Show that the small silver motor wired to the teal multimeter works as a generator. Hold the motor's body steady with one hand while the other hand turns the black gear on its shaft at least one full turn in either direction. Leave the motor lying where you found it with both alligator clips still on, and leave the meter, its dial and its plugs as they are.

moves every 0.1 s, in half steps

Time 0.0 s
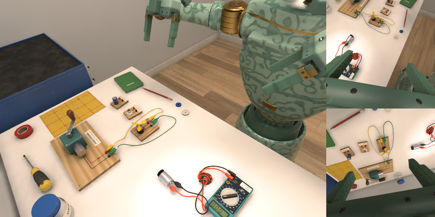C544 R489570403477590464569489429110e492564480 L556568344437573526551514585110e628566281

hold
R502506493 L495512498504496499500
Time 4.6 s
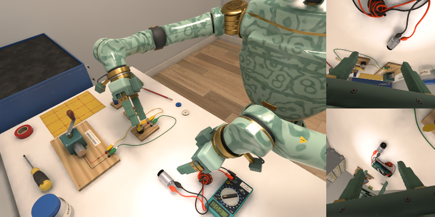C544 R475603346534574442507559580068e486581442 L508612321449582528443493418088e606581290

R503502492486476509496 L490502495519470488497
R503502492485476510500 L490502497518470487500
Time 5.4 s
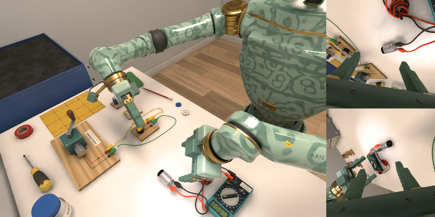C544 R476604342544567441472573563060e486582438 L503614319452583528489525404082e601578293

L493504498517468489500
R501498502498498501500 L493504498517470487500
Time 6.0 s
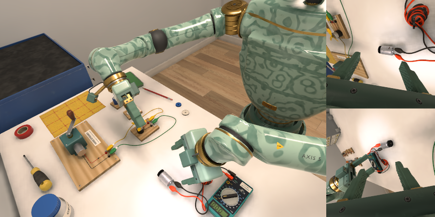C544 R476604342545567441471574561060e486582437 L501615319454584528527543414079e598577295

L495502498517470487497
L495504498517468487500
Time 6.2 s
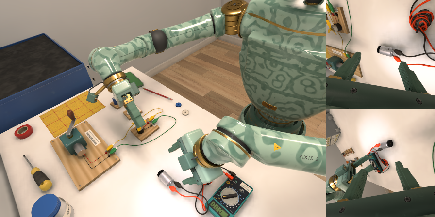C544 R476604342545567441471574561060e486582437 L500616318455585528536546419078e597576295

L493504498517468487500
L493502498517468489500
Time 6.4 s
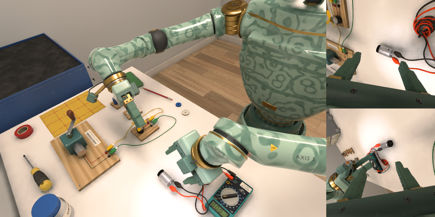C544 R476604342545567441471574561060e486582437 L499616318455585528551550430078e596575296

L496502500517468489500
L495502498517468487497
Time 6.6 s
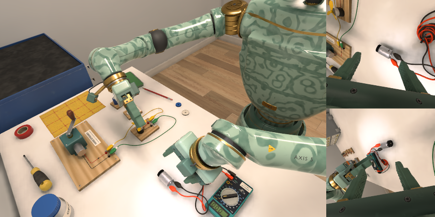C544 R476604342545567441471574561060e486582437 L498617318456585528561552440075e595575297

L495502498515470488500
L496502500515468488500
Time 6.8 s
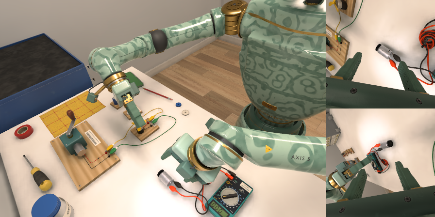C544 R476604342545567441471574561060e486582437 L498617318456585528568552448075e594574298

L496504500517468487500
L496504500517468487500
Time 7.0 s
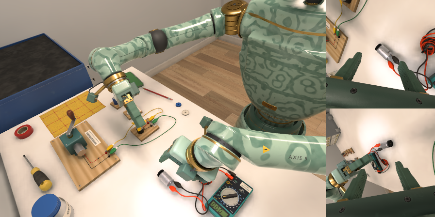C544 R476604342545567441471574561060e486582437 L497618317457586528578551464075e593574298

L496502500515468488497
L496502500515468488500
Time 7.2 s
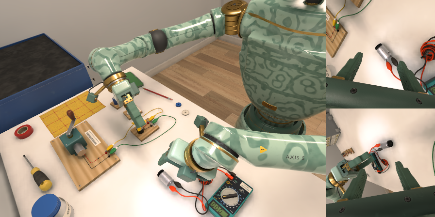C544 R476604342545567441471574561060e486582437 L497618317458586528583549473072e592573299

L497502499515468488500
L497500499512476491500
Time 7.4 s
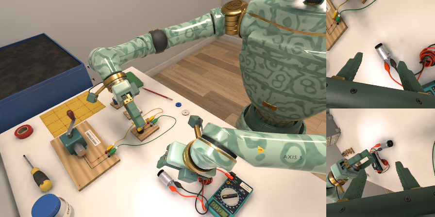C544 R476604342545567441471574561060e486582437 L496619317459587528588546490072e592573300

hold
hold
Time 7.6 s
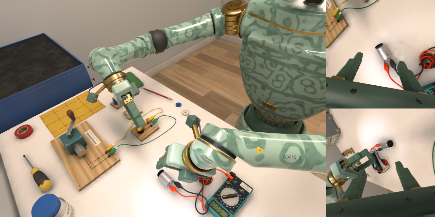C544 R476604342545567441471574561060e486582437 L496619317459587528589545492072e591573300

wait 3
R503498501 L503498501
hold
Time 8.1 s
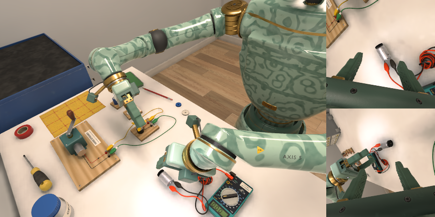C544 R476604342545567441471574561060e486582438 L496619317459587528589545492072e591573300

hold
L503498501502498499500
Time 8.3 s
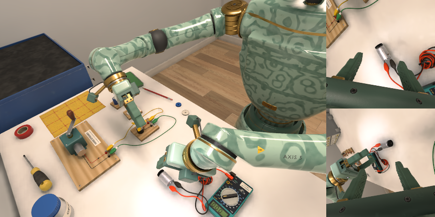C544 R476604342545567441471574561060e486582438 L496619317459587528589545492072e591573300

L500500500507486495500e498490501
L497502499511474489497
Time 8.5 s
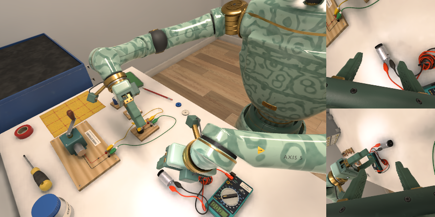C544 R476604342545567441471574561060e486582438 L496619317459586529589545494072e591572300

L496502500515468488500
L496502501515466488500
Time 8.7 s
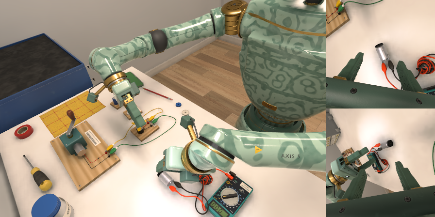C544 R476604343545567441471574561060e486582438 L495619317460587528591539510069e590571301

L497502499515466488500
L497502499515468488500
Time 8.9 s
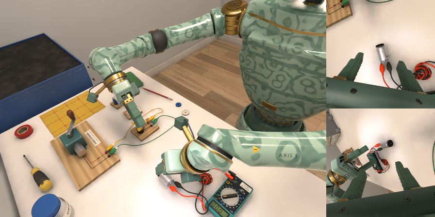C544 R476604342545567441471574561060e486582438 L495620317460587528591534524069e590570302

L498502501515468488500
L498502501515466488497
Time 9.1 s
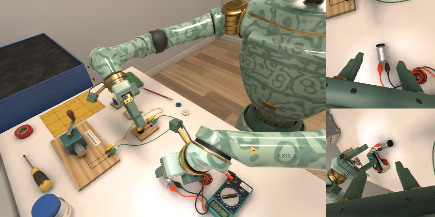C544 R476604342545567441471574561060e486582438 L495620317461587528589529534069e589570302

L498504501515468488500
L498504501514468486500
